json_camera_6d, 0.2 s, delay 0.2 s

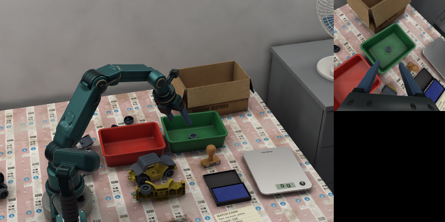R 42 28 1829, 31 52 79, 84 23 -49, 56. Camera 1167, -1 -84 -55
{"arm": {"position": [0.042, 0.028, 1.829], "rotation": [0.437, -0.820, 0.370, 0.843, 0.230, -0.486], "gripper": 0.056}}

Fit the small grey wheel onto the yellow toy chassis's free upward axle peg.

{"arm": {"position": [0.078, 0.042, 1.904], "rotation": [0.498, -0.827, 0.260, 0.798, 0.320, -0.510], "gripper": 0.056}}
